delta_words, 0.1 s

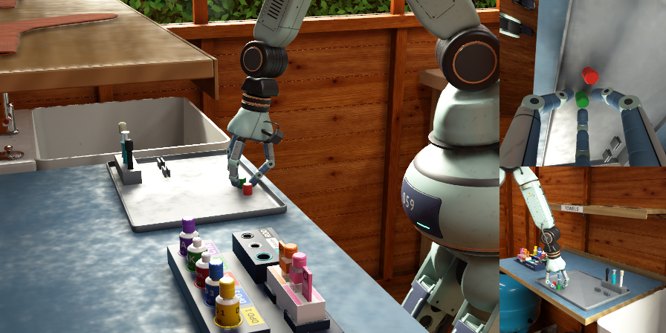R -23 487 1380, -20 98 -6, -98 -20 -6, 32, tips 0 -24 147, 21 12 147, -21 12 147. Base. Camera 512, 0 32 95, 100 1 0

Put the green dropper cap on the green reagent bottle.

R right 0 close 2t500502500i498499500m502499500 B500500500
